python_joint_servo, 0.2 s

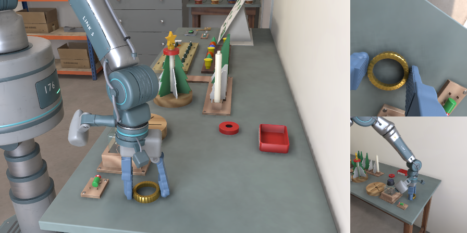R joints 37 65 76 -5 42 -133, 532 -397 12, -8 -1 -100, -98 -18 8, 63. Torso joints 244. Base. Camera 721 -983 500, -13 88 -45, 99 14 -3
arm.servo_j([0.646, 1.132, 1.328, -0.091, 0.738, -2.328])
arm.gripper.move(0.063)
torso.move(0.244)
base.move(0.000, 0.000, 0.000)

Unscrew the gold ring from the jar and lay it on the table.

arm.servo_j([0.646, 1.139, 1.324, -0.089, 0.735, -2.332])
arm.gripper.move(0.068)
